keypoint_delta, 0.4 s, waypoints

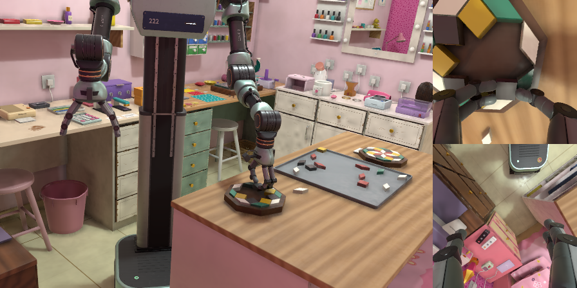R -328 388 1137, 0 100 0, 97 0 23, 126, tips 0 -75 146, 12 74 147, -12 74 147. L 197 597 1301, 0 100 0, -47 0 88, 27, tips 0 24 130, 12 -20 131, -12 -20 131. Base. Camera 629, 3 33 94, 100 -8 0

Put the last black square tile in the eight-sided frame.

R500500500t500500500i500500500m500500500 L505477505494500513507500488t500506500i500491500m500491500 B500500500
